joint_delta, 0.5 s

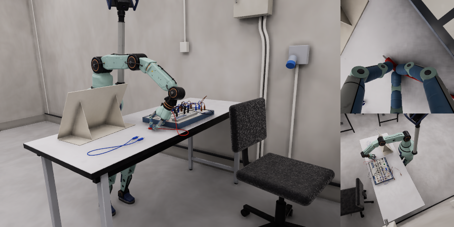R joints 1 74 44 -13 88 -18, 518 -70 766, -54 -21 -82, 76 29 -58, 5, tips 0 -17 147, 7 2 142, -7 2 142. Torso joints 278. Base. Camera 1478 -1069 1174, -62 75 -23, 77 63 -3

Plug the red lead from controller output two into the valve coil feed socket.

R518418579556484394495t500499500i493500497m509499496 B500500500
